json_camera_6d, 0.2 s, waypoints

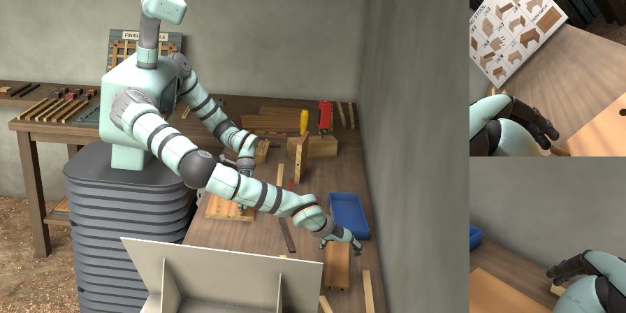R 285 251 1470, 7 66 75, 98 9 -17, 81, tips 13 -7 104, 18 87 105, 3 87 105. L 23 156 1718, -2 94 34, -2 -34 94, 18, tips 12 -24 105, 18 -55 105, 3 -55 105. Base. Camera 893, 2 -91 -41
{"right": {"position": [0.285, 0.251, 1.470], "rotation": [0.178, -0.749, 0.638, 0.982, 0.091, -0.167], "gripper": 0.081, "thumb": [0.013, -0.007, 0.104], "index": [0.018, 0.087, 0.105], "middle": [0.003, 0.087, 0.105]}, "left": {"position": [0.023, 0.156, 1.718], "rotation": [-1.000, -0.007, -0.027, -0.023, -0.338, 0.941], "gripper": 0.018, "thumb": [0.012, -0.024, 0.105], "index": [0.018, -0.055, 0.105], "middle": [0.003, -0.055, 0.105]}, "base": [0.000, 0.000, 0.000]}

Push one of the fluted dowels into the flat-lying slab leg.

{"right": {"position": [0.285, 0.251, 1.470], "rotation": [0.178, -0.749, 0.638, 0.982, 0.091, -0.167], "gripper": 0.081, "thumb": [0.013, -0.008, 0.104], "index": [0.018, 0.087, 0.105], "middle": [0.003, 0.086, 0.105]}, "left": {"position": [0.023, 0.142, 1.711], "rotation": [-1.000, -0.007, -0.027, -0.023, -0.338, 0.941], "gripper": 0.019, "thumb": [0.012, -0.024, 0.105], "index": [0.018, -0.054, 0.106], "middle": [0.003, -0.055, 0.105]}, "base": [0.000, 0.000, 0.000]}
